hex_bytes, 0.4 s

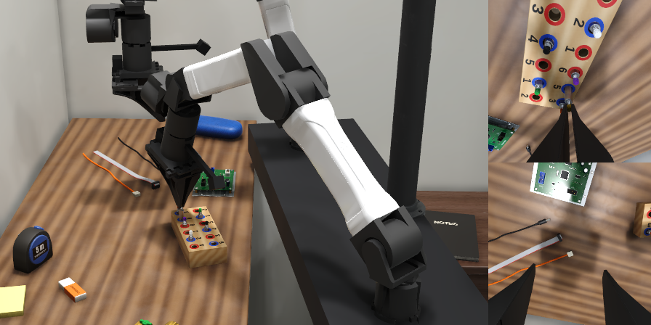R -167 596 1543, -1 100 -1, 13 -1 -99, 75. L -117 710 1357, -21 94 26, -78 0 -63, 4. Camera 784, 0 42 91, 100 0 0

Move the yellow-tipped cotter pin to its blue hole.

8008008008008008000008428008B3801809800FFF
